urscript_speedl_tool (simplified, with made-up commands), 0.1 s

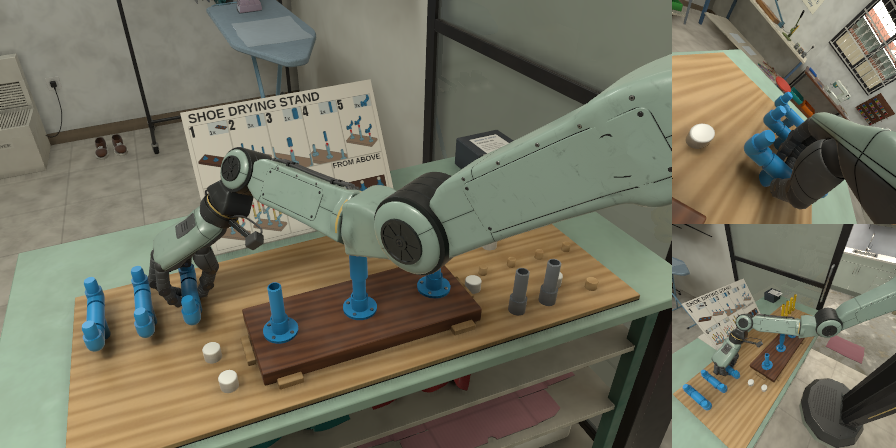R -297 638 767, -10 98 15, -95 -6 -29, 23, tips 19 34 149, 30 76 150, 8 76 150, -13 48 76. Base. Camera 695, -3 55 83, 100 6 0

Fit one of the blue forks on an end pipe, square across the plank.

speedl(in_tool([-0.012, 0.013, -0.087, 0.00, 0.00, 0.00]), a=5)
rq_move(238)
set_thumb([0.000, 0.005, -0.011])
set_index([0.000, 0.000, 0.000])
set_middle([0.000, 0.000, 0.000])
set_ring([0.000, 0.000, 0.000])
set_base([0.000, 0.000, 0.00])
